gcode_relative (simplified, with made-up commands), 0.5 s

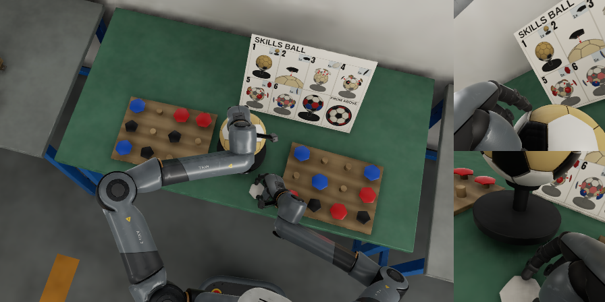R 500 4 797, -8 41 -91, 100 6 -5, 20, tips 16 22 123, 26 72 125, 6 45 64, -14 43 56. L 634 90 1027, 1 0 -100, -97 -24 -1, 66, tips 18 9 123, 29 -102 124, 6 -44 75, -13 -40 67. Base. Camera 103 66 2334, 32 4 -95, 13 -99 0

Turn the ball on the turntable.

T1 G91 G1 X0.0 Y0.0 Z0.0 A0.0 B0.0 C0.0 S4.9
T1 M100 (thumb) 0.9 4.9 -1.7
T1 M100 (index) 0.0 -4.1 -1.5
T2 G91 G1 X4.2 Y-1.0 Z-0.3 A0.3 B0.0 C-36.5 S50.1
T2 M100 (thumb) -1.0 -2.6 0.8
T2 M100 (index) -1.0 3.3 0.7
